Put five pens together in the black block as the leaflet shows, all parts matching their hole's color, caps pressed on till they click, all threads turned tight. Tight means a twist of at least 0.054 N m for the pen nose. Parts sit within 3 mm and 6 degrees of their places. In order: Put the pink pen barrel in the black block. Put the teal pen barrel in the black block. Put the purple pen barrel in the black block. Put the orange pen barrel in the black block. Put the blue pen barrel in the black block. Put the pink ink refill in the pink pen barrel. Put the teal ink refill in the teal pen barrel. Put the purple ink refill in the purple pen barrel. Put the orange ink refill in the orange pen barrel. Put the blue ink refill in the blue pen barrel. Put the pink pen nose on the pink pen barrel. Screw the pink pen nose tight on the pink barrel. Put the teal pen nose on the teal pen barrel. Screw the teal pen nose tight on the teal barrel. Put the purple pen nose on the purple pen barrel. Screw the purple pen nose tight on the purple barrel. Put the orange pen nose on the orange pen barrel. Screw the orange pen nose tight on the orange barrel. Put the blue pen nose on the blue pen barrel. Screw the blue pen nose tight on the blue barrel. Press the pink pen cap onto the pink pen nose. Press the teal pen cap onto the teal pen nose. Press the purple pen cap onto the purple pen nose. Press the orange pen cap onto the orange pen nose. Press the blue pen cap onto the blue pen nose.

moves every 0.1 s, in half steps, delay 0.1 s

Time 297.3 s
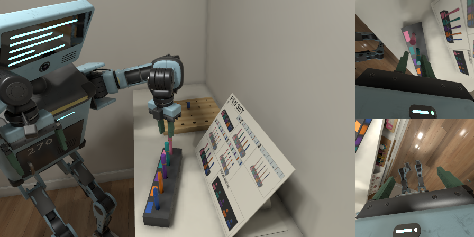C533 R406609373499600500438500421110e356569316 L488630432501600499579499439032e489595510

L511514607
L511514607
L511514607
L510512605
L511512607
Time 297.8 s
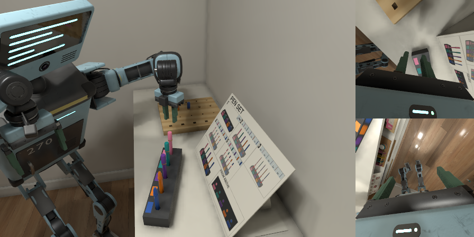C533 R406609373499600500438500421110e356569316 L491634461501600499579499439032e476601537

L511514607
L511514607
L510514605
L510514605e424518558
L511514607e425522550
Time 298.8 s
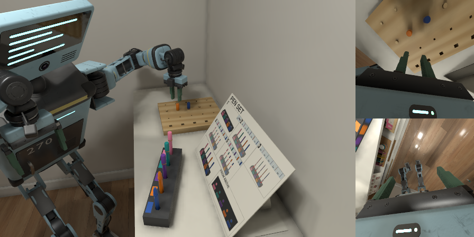C533 R406609373499600500438500421110e356569316 L496643519501600500579499439032e435604566

L504548537
L501536512500500500500
L500516503
hold
hold
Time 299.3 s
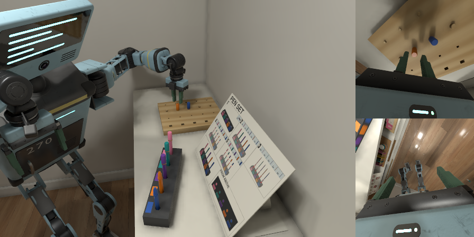C533 R406609372499600500438500421110e356569316 L497652527501600499579499439032e431604567

hold
L499518498
L499536498
L499542498
L500536500
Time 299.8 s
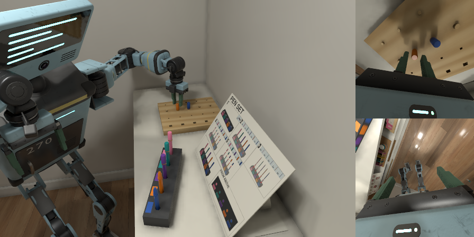C533 R406609373499600500438500421110e356569316 L497658526501600500579499439032e431603567

L500522500e502506499
hold
hold
L500498500500498500468
L500500500
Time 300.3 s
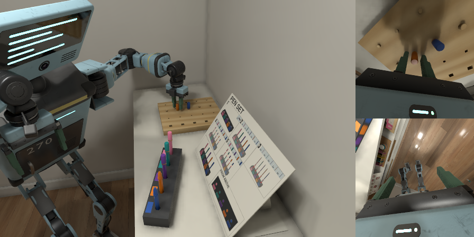C533 R406609373499600500438500421110e356569316 L497660526501600500580499440032e431604567

hold
hold
hold
hold
L500488500
L500472497
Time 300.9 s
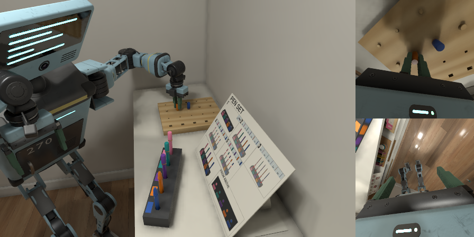C533 R406609373499600500438500421110e356569316 L497660526501600500580499440016e431604567

L496446483
L491430462e518500495
L486442432e538504488
L481464406e552504483
L478476396
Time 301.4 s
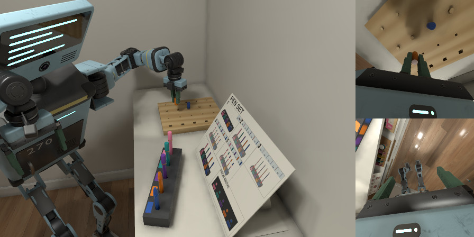C533 R406609373499600500438500422110e356569316 L494646512501600500580499440016e438604565

L477480394
L476480392500502500500
L476482392
L479482393
L481482393
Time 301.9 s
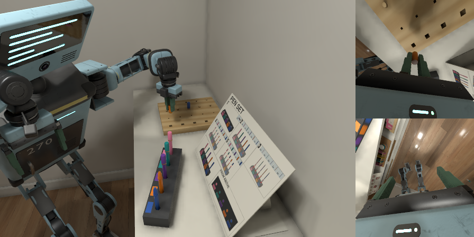C533 R406609373499600500438500421110e356569316 L488640483501600500579499439016e460603553

L481482393
L483482392
L486480393e578492402
L487480392e568482399
L489482390e557484394
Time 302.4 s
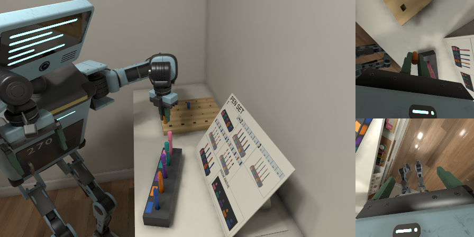C533 R406609373499600500438500421110e356569316 L484635453501600500580499439016e483601528

L492482391
L495480391
L495482391e527476393
Re500498500 L496482390e515464396
L499482391e508470397
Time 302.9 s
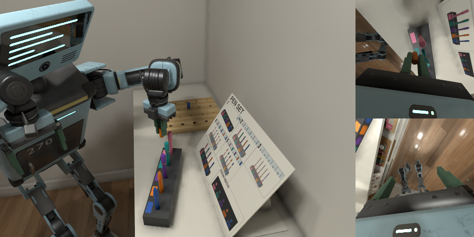C533 R406609373499600500438500421110e356569316 L482630426500600500579500439016e491598503

L500482392e499466398
L500482392e490460399
L501480390e483464399
L500486395
L502502416
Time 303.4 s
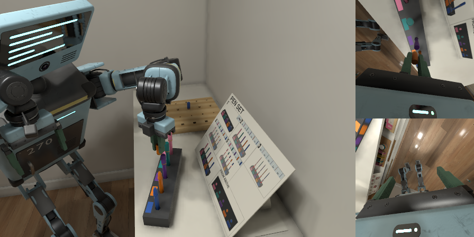C533 R406609372499600500438500421110e356570316 L482625394500600500580500439016e490587468

L501520443
L502522472
L501514492
hold
L501504502
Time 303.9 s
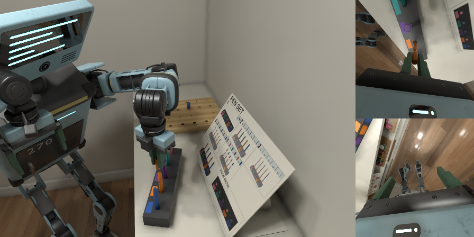C533 R406609373499600500438500421110e356569316 L482629386500600499579499439016e488589461

hold
hold
L500510500
L502524499
L502534499
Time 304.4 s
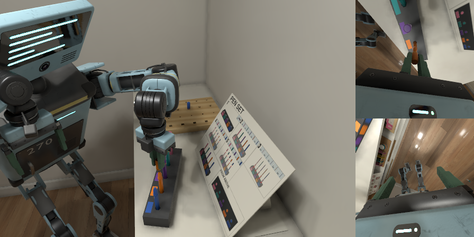C533 R406609373499600500438500421110e356569316 L483631386500600499579499439016e488590462

L500536500
L500532500
L500526500
L500520500
L500516500
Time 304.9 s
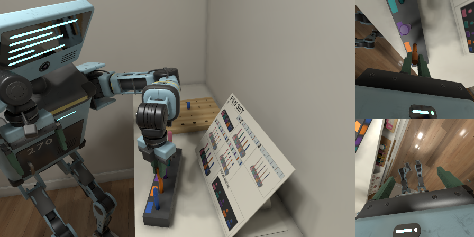C533 R406609373499600500438500421110e356570316 L483639385500600499579499439016e489594462

L500514500
L501518502
L501520502
hold
L502514499
L502510499
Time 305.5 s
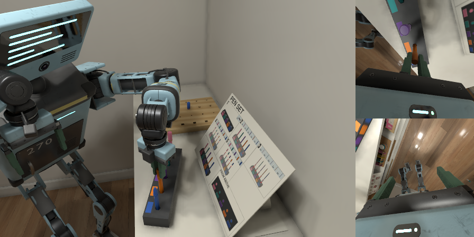C533 R406609373499600500438500421110e356570316 L483639386501600499579499439016e489594462

L501506502
L501502502
L500500500
hold
hold
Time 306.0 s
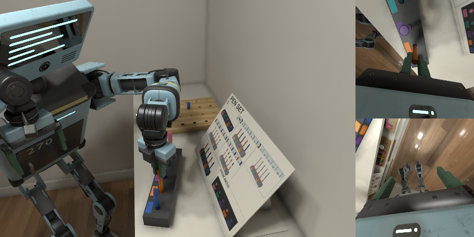C533 R406609373499600500438500421110e356570316 L483639386500600499579499439016e489594462

hold
L500500500500500500516
hold
hold
hold
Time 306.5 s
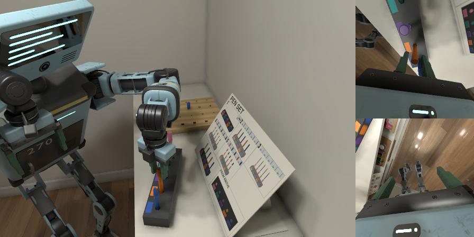C533 R406609373499600500438500421110e356569316 L483639386500600499579499439032e489594462

L500496500
L500486500
L500474500
L500464500
L503450515
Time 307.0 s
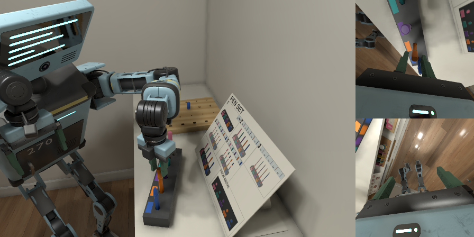C533 R406609373499600500438500421110e356569316 L483634386500600499579499439032e489592462

L508438536
L515450563
L519484587
L522508602e517506601
L523516606
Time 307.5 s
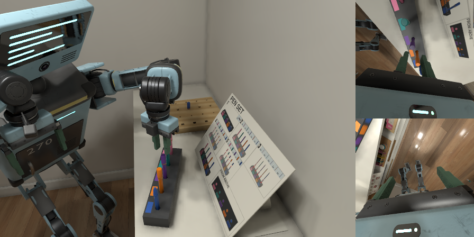C533 R406609373499600500438500421110e356569316 L487626404501600499579499439032e492589480

L522516604
L521518603
L521516603
L521518603
L521518603501500502500
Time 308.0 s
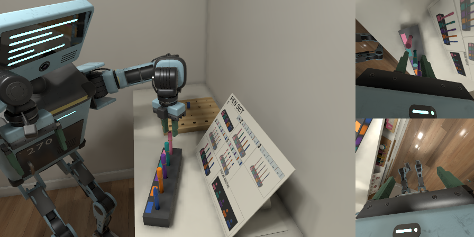C533 R406609373499600500438500421110e356569316 L492631433501600499579499439032e490595508

L522516602
L522516602e460512596
L522516604
L521516603
L521518603
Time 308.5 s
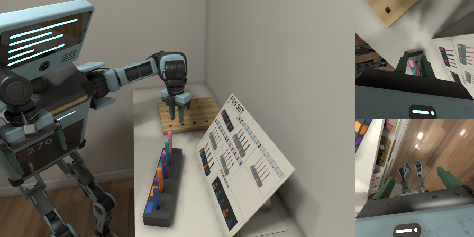C533 R406609373499600500438500421110e356569316 L498635461500600499579499439032e479600534

L522516602
L522516602
L521516603
L522518604500500500500
L524518603
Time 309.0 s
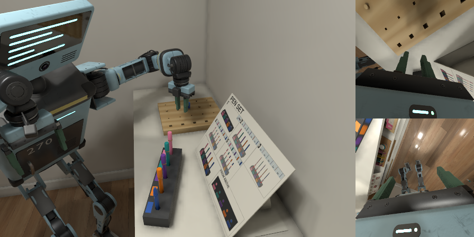C533 R406609373499600500438500421110e356569316 L504640490500600499579499439032e462604552

L522516602e445514541
L521516603e449514536
L521516603e452512529
L522518602e457510525
L522524597
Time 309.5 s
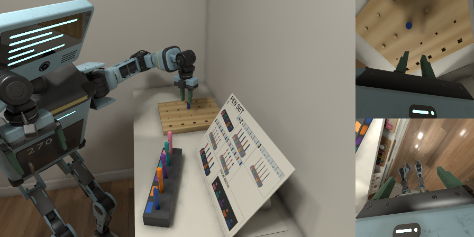C533 R406609373499600500438500421110e356570316 L509645518500600499579499439032e447607561

L517528576
L509536545
L503532518
L501516504
hold
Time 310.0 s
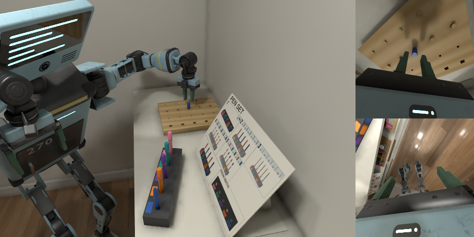C533 R406609373499600500438500421110e356569316 L512652529500600499579499439032e443607563

hold
L499516498
L499534498
L500540500
L500536500
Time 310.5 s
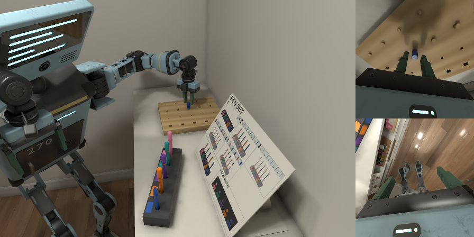C533 R406609373499600500438500421110e356569316 L512657529500600500579500439032e442607563

L500520500
L500506500
hold
L500500500500500500468
Le501510502
hold
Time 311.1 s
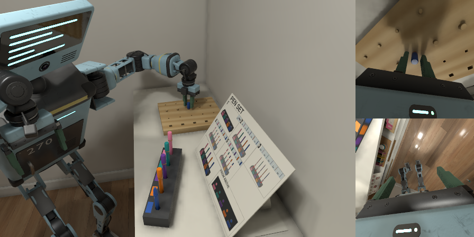C533 R406609373499600500438500421110e356569316 L512660529500600500579499439018e442608563

hold
hold
hold
L500488500
L499472496
L499456474
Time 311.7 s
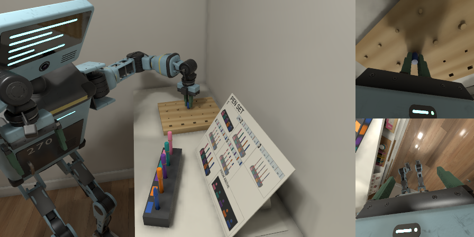C533 R406609373499600500438500421110e356569316 L512658529501600500579499439016e442608563

L495448447
L491458421
L488474403500500500500
L488482396
L490482395
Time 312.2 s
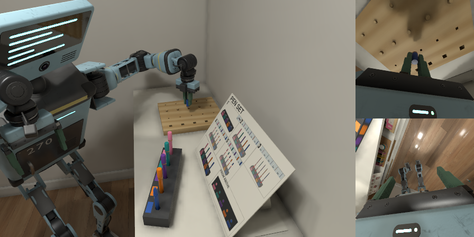C533 R406609373499600500438500421110e356569316 L510648510501600500579499439016e453606558

L490482395
L490482395
L487482394
L487482394
L485482395500500500500
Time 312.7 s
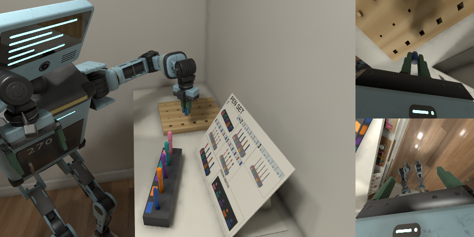C533 R406609373499600500438500421110e356569316 L507643481501600499579499439016e470603545

Re500500500 L485482395e558482430
L483482395e555480425
L483480395e549480420
L479482397e545482417
L479482397e538478412
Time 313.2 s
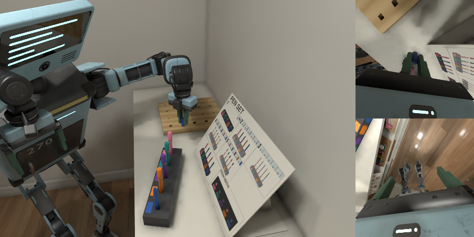C533 R406609373499600500438500421110e356569316 L502638452500600500579499439016e485598523

L479482397
L476482397
L475482398
L473482399
L472482397
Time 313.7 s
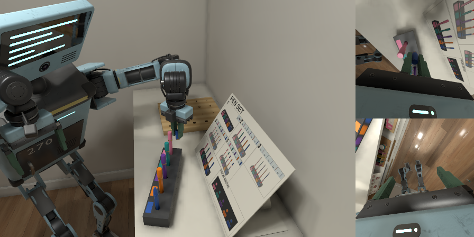C533 R406609373499600500438500421110e356570316 L496633424500600500579500439016e492593497

L472482397
L470482399499500498500e493476400
L469480400
L469480400
L470482399
